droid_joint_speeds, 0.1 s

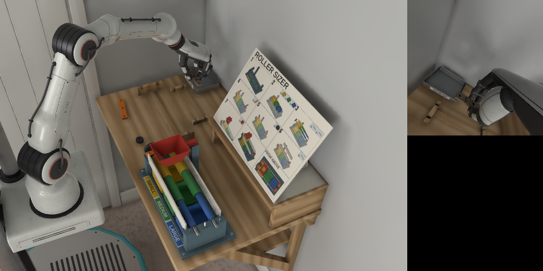R joints -34 29 87 -45 45 44, 681 349 120, -1 -1 -100, 100 -1 -1, 15, tips 20 48 176, 33 83 178, 9 84 178, -14 62 80, -31 60 72. Torso joints 454. Base. Camera 135 -995 1232, 28 65 -71, 92 -39 2

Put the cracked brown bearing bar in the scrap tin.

[-0.08, 0.59, -0.69, 0.32, -0.10, -0.51, 1.00, 0.000, 0.000, 0.000, 0.000, 0.000, 0.000, 0.000, 0.000, 0.000, 0.000, 0.000, 0.000, 0.000, 0.000, 0.000, 0.000, 0.000, 0.000, 0.00]
